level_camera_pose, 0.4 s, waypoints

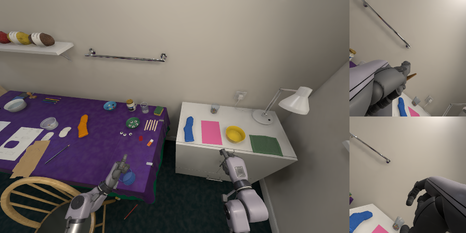R 237 615 248, -8 71 70, -8 -70 71, 22, tips 15 21 108, 23 72 110, 5 43 74, -11 40 66, -27 38 59. L -195 630 214, 97 6 25, 23 21 -95, 0, tips 49 -97 84, 22 -45 52, 5 -43 50, -12 -42 46, -28 -43 48. Base. Head -6 50. Camera 917, 0 77 64, 100 0 0
R559654312492571570492430571022t500500500i500500500m500500500r500500500l500500500 L451658303597506525523521405000t500500500i500500500m500500500r500500500l500500500 B500500500 E500500

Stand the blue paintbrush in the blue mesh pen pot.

R559654312493571570492430571022i500499500m500500499 L448657305597498525525516404000t498499500i500500497m500499499r500499500l500500501 E501500
